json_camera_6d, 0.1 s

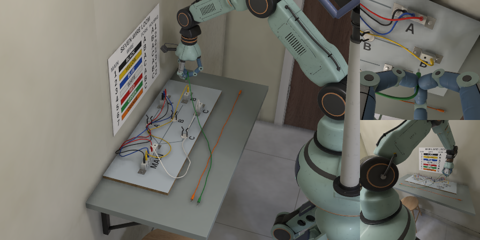R 26 -167 2068, -4 79 61, 51 -51 69, 2, tips 0 -11 133, 6 3 131, -7 5 133. Base. Camera 1254, 2 -79 -61
{"arm": {"position": [0.026, -0.167, 2.068], "rotation": [-0.861, -0.341, 0.376, 0.506, -0.513, 0.693], "gripper": 0.002, "thumb": [0.000, -0.011, 0.133], "index": [0.006, 0.003, 0.131], "middle": [-0.007, 0.005, 0.133]}, "base": [0.000, 0.000, 0.000]}

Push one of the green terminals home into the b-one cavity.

{"arm": {"position": [0.020, -0.152, 2.094], "rotation": [-0.854, -0.354, 0.382, 0.518, -0.505, 0.690], "gripper": 0.000, "thumb": [0.000, -0.005, 0.129], "index": [0.002, 0.001, 0.128], "middle": [0.000, 0.000, 0.127]}, "base": [0.000, 0.000, 0.000]}
